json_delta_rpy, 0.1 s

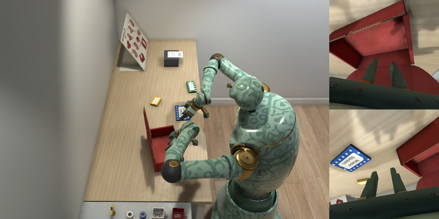R 486 -120 122, 53 -1 -85, 2 100 0, 30. L 489 124 124, 53 -1 -85, 3 100 1, 30. Base. Camera 149 1047 1389, 26 -66 -71, -94 -35 -2

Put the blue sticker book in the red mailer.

{"right": {"position": {"x": 2.3, "y": -7.1, "z": -1.4}, "rotation": {"roll": -1.4, "pitch": 1.2, "yaw": 5.5}, "grip": 0.64}}
